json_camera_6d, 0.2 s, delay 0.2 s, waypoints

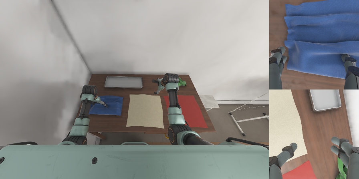R 188 -17 788, -17 21 96, 22 -94 25, 79, tips 0 -49 146, 12 47 147, -12 47 147. L -321 141 779, -12 57 81, 99 7 10, 126, tips 0 75 146, 12 -75 147, -12 -74 147. Base. Head 0 55. Camera 1561, 2 -57 -82
{"right": {"position": [0.188, -0.017, 0.788], "rotation": [-0.961, -0.254, -0.110, 0.221, -0.943, 0.249], "gripper": 0.079, "thumb": [0.000, -0.049, 0.146], "index": [0.012, 0.047, 0.147], "middle": [-0.012, 0.047, 0.147]}, "left": {"position": [-0.321, 0.141, 0.779], "rotation": [-0.002, -0.817, 0.577, 0.993, 0.067, 0.100], "gripper": 0.126, "thumb": [0.000, 0.075, 0.146], "index": [0.012, -0.075, 0.147], "middle": [-0.012, -0.074, 0.147]}, "base": [0.000, 0.000, 0.000], "head": [0.001, 0.959]}

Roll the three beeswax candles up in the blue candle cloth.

{"right": {"position": [0.188, -0.017, 0.788], "rotation": [-0.960, -0.255, -0.112, 0.222, -0.943, 0.249], "gripper": 0.080, "thumb": [0.000, -0.049, 0.146], "index": [0.012, 0.048, 0.146], "middle": [-0.012, 0.048, 0.147]}, "left": {"position": [-0.322, 0.134, 0.786], "rotation": [-0.004, -0.816, 0.577, 0.991, 0.075, 0.112], "gripper": 0.126, "thumb": [0.000, 0.075, 0.146], "index": [0.012, -0.074, 0.147], "middle": [-0.012, -0.073, 0.147]}, "base": [0.000, 0.000, 0.000], "head": [0.002, 0.959]}
